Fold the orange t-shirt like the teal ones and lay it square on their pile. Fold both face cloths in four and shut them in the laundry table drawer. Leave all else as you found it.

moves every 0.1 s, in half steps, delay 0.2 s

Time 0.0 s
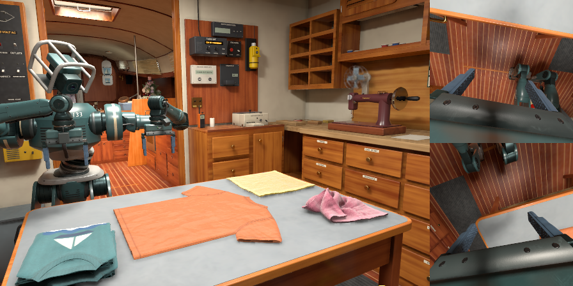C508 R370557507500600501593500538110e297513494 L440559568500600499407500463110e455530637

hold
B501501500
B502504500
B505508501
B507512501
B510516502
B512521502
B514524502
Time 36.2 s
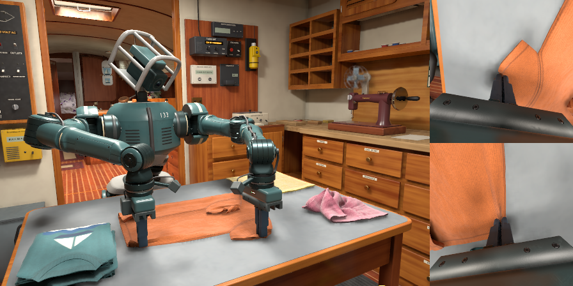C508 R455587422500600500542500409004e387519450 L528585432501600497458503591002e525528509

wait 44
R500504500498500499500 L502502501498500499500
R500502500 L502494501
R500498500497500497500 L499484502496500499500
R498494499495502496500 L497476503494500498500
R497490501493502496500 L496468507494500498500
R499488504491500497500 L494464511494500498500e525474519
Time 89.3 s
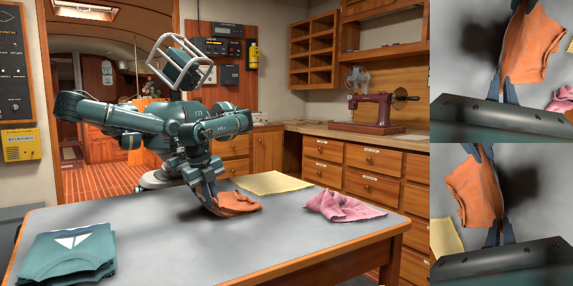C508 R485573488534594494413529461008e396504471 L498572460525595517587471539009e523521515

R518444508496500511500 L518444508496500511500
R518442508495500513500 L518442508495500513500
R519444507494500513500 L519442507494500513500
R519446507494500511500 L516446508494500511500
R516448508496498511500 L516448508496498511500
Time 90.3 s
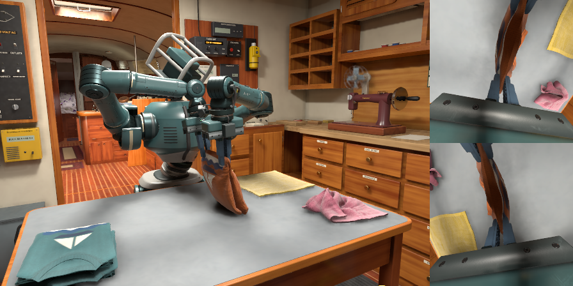C508 R493545491516598486410508456008e412486478 L507544464505599509590492543009e542507522

R503460499496486507500 L516460508497486508500
R499466497496486507500 L513466505497486508500
R495474496496484505500 L511474504496484505500
R494478494496480505500 L511478506496480505500
R489480490496476505500 L510480508496476505500
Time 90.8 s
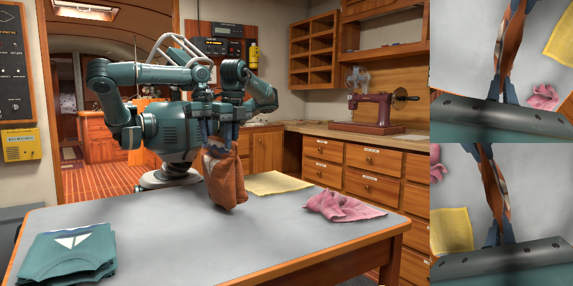C508 R494534491510598484416500446008e416482481 L511533466497600505584500554009e547503526

R487482487496472505500 L510482508499472504500e517484518
R488484485497470503500 L512482508499468504500e517482518
R487484483499468504500 L513482511497466503500e521488518
R487484483499464504500 L513484513497464503500
R488486481497462503500 L513486513497462501500
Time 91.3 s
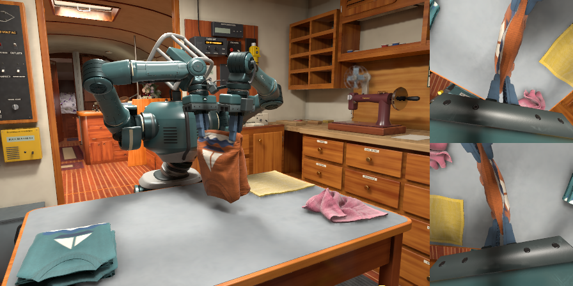C508 R491529488511598483431495427008e413482480 L514528468493600501569504573008e552500530

R488488479495462502500 L510486514499460502500
R491488478497462503500 L508488513499462502500
R491490478497462501500e483510494 L507490515497462501500
R493492478497464501500 L507492515497464501500
R493492478496466501500 L505492516497466501500
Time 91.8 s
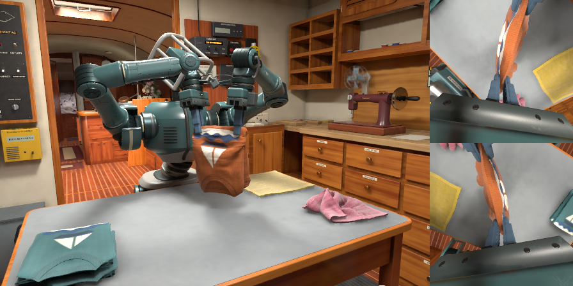C508 R488526483514598485460492409008e409486478 L517525471492600495540508591008e558498534

R495494479496468501500 L504492514497468501500
R496494480497470501500 L502494513497470501500
R498496482497472501500 L500496513497472501500
R498496482496474501500 L500496513497472501500e509488516
R497496484496474501500 L499496510498474499500e506486515
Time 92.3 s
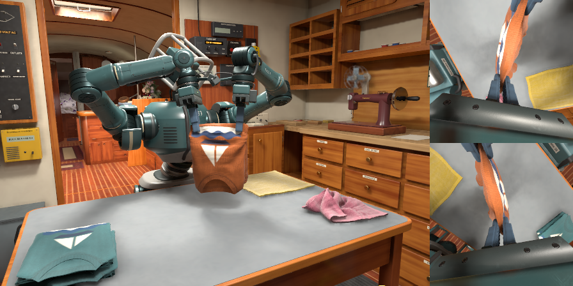C508 R487524478518598487488489401008e405489476 L518523475493599489512511599008e562497539

R498496482497474501500 L497494509498474499500
R498496482497476501500 L497496509498474499500
R498498482496476499500 L497496509497476501500
R499498485496476499500 L494498511497476501500
R499498485498478499500 L493498508498476499500
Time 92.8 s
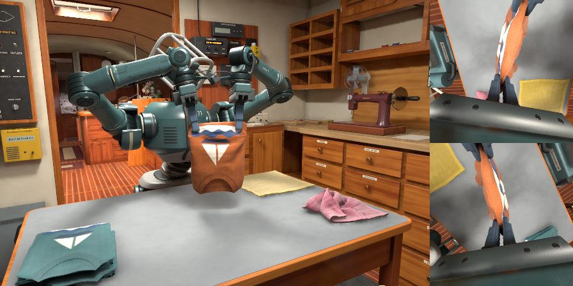C508 R486523473520597488511486402008e404491475 L517522478497599485489514598008e564494542

R499498485497478501500 L493498508498478499500
R499498485496478499500 L493498508498480499500
R500498487496480499500 L493498508498480499500
R501500492498488499500 L494498504500486500500
L497500501
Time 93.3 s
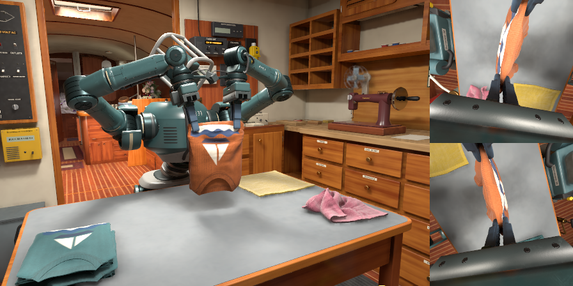C508 R486523469524597490531483406008e403494474 L515522480500598482470517594008e564492543

R500500500
hold
hold
hold
hold
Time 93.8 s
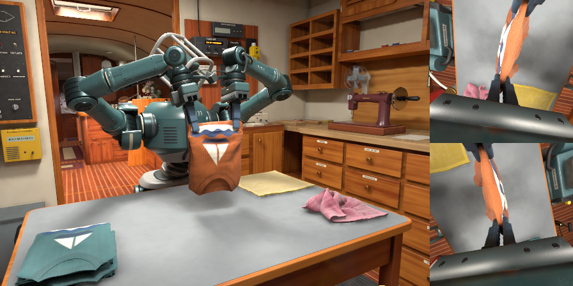C508 R486523469524597491534483408008e402495473 L515522480501598482466517592008e564492544

hold
hold
hold
hold
hold
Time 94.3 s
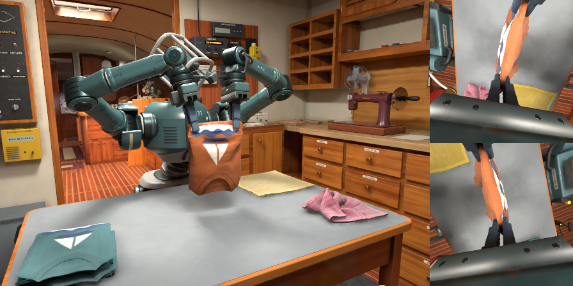C508 R486523469524597490534483408008e402495473 L515522480501598482466517592008e564492544

B500499500
B500495500
B500490500
B500483500
B500477500
B500471500
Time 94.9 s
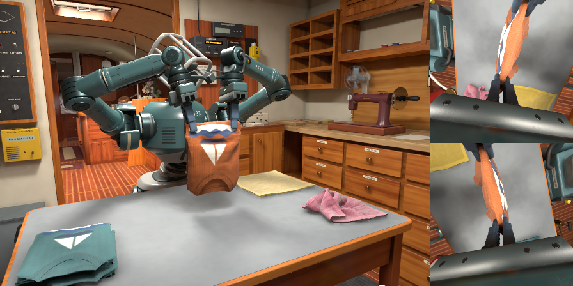C508 R484523468524597490534483408008e401495473 L513522479501598482466517592008e562492543

B500468500
B500466500
B500464500
B500464500
B500465500
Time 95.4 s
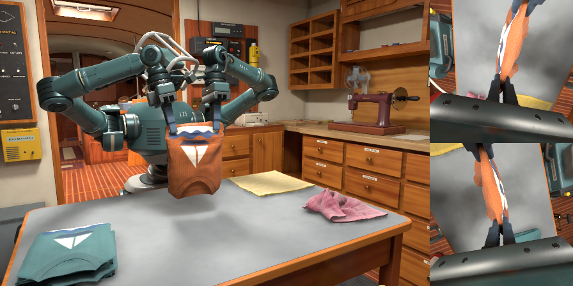C508 R469523461524597490534483408008e387495466 L498522473501598482466517592008e549492537

B500469500
B501472501
B501477501
B500482500
B500489500
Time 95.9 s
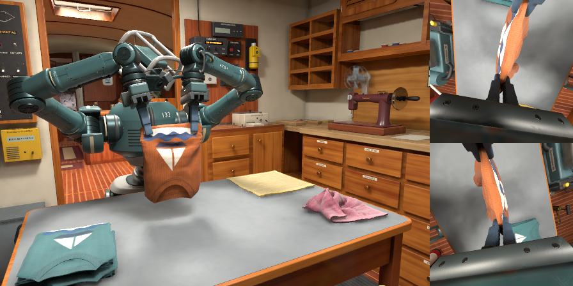C508 R454523454524597491534482408008e372495459 L483522465501598482466517592008e533492529

hold
B500499500
B500499500
B500498500
B500496500
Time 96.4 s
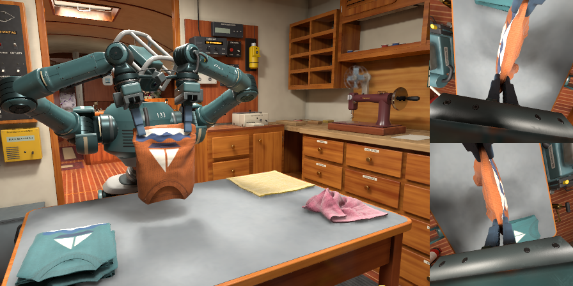C508 R451523452524597491534483408008e367495457 L480522464501598482466517592008e528492527

B500495500
B500495500
B500494500
B500493500
B500492500
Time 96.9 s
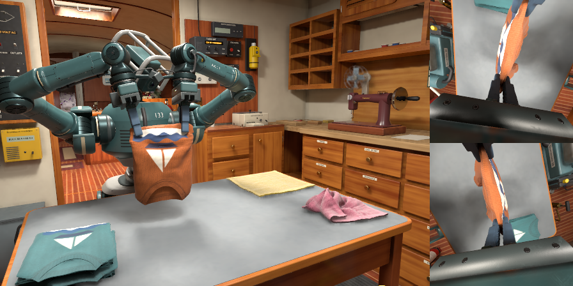C508 R449523451524597491534483408008e365495456 L478522463501598482466517592008e527492526

B500492500
B500491500
B500490500
B500490500
B500490500
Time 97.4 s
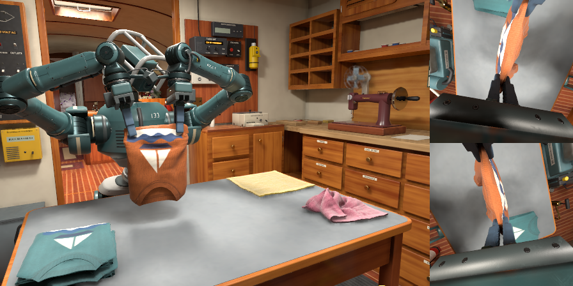C508 R445523449524597490534483408008e362495454 L474522461501598482466517592008e523492525

B500490500
B500489500
B500489500
B500489500
B500489500
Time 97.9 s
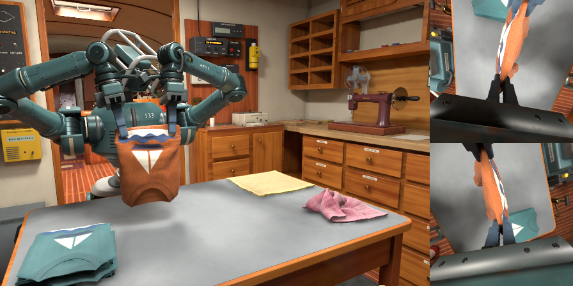C508 R440523447524597491534483408008e357495452 L469522459501598482466517592008e518492522

B500488500
B500489500
B500489500
B500490500
B500490500
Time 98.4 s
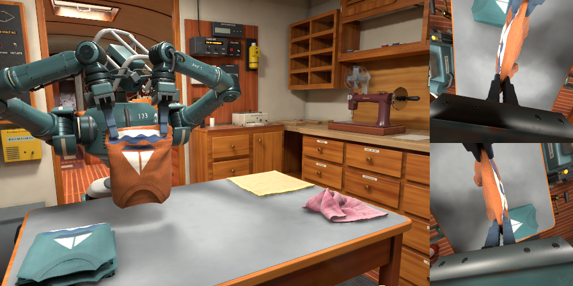C508 R434523444524597491534483408008e351495449 L463522456501598482466517592008e513492520

B500491500
B500491500
B500492500
B500493500
B500493500
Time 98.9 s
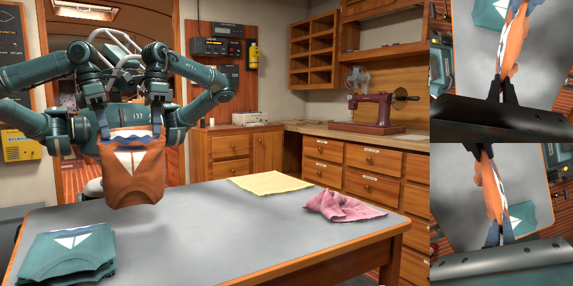C508 R430523442524597491534483408008e347495447 L459522454501598482466517592008e508492518

B500494500
B500495500
B500496500
B500497500
B500498500
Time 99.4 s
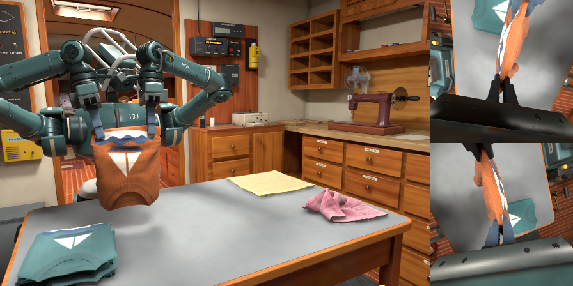C508 R427523441524597491534483408008e344495446 L456522453501598482466517592008e505492516

hold
hold
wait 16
B500500496
B498501483
B497502464
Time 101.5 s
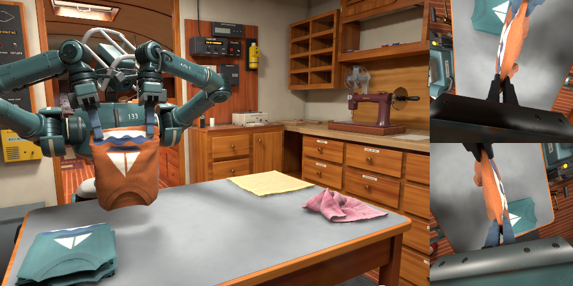C508 R426523441524597491534483408008e343495445 L455522452501598482466517592008e504492516

B495502449
B495502441
B495502445
B496502457
B498501476
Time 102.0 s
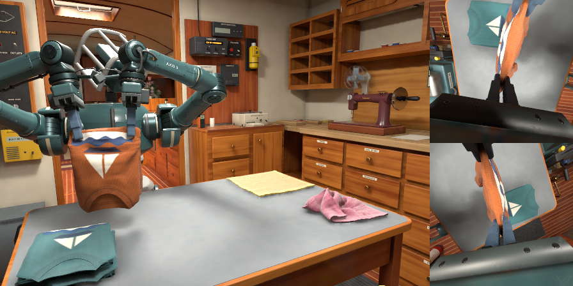C508 R411523440522597487521483404008e329495456 L442522447498598482478517596008e498492504

hold
hold
hold
hold
hold
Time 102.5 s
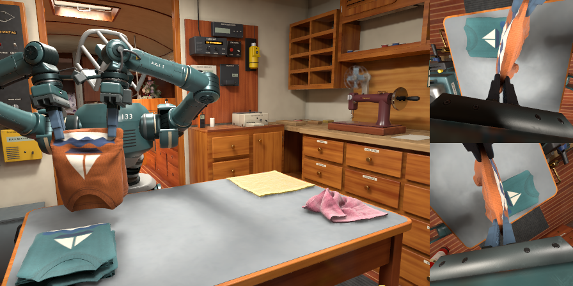C508 R402523440521597486514483402008e322495463 L433522445497598482486517598008e494492497

hold
hold
hold
hold
hold
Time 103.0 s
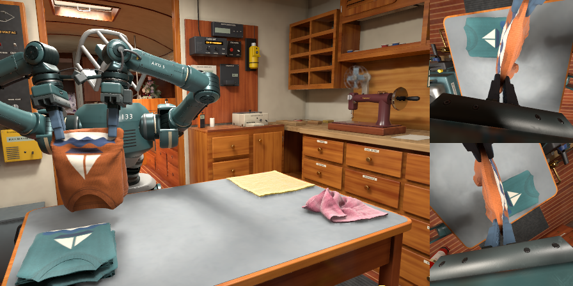C508 R402523440521597486514483402008e322495462 L433522445497598482486517598008e494492497

hold
hold
hold
hold
hold
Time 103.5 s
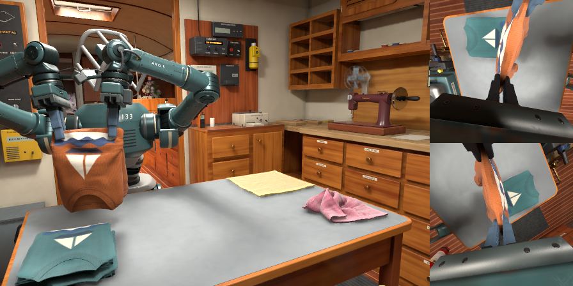C508 R402523440521597486514483402008e322495462 L433522445497598482486517598008e494492497

R499500496 L501500496
R501500477496498499500 L500500481496498499500
R502500456494494500500 L500502462492494497500
R502500446492492499500 L502502452491492497500
R502502444492492499500 L502502452492492497500
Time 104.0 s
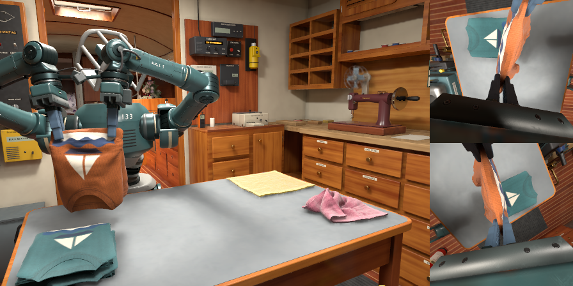C508 R403523437522596484515481403008e322495462 L433522443498598481485519597008e494492496

R502502446492492497500 L501500454492494499500
R504500446492492497500 L504500453490494499500
R504500446490494499500 L505502453491492497500
R505502449490494499500 L505502455492492497500
R505502449492494497500 L504502457492494497500e479496493
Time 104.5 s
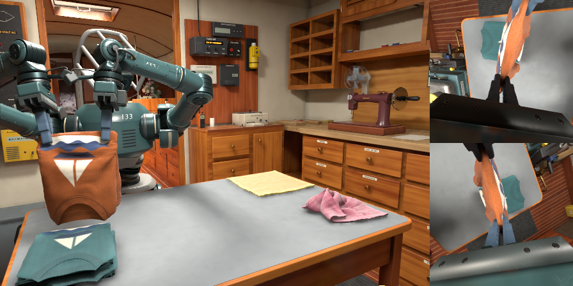C508 R403523423525595480521474406008e325497460 L434522430501596473479526594008e489492493

R506500451492494497500 L506502458492494497500
R508500452492496499500 L506500458490494499500
R507502454492496499500 L508502458492496499500
R509502455492496497500 L510502459492496497500
R509502455492496497500 L510502459492496497500
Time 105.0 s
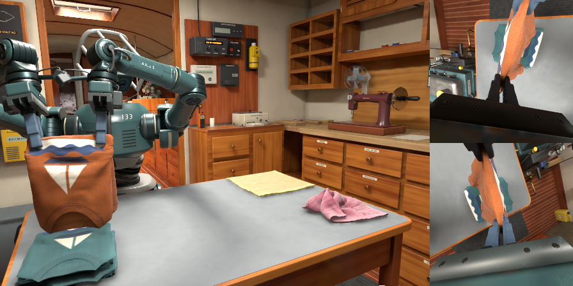C508 R405523410527593474525467409008e329499459 L435522419504594467475533591008e483493490

R511502457492496497500 L510500459492496497500
R511502457492496497500 L510502459492496497500
R511502457492496497500 L509504461492496497500
R511502457492498497500 L509504461492496497500
R510502459492498497500 L511502462492496497500
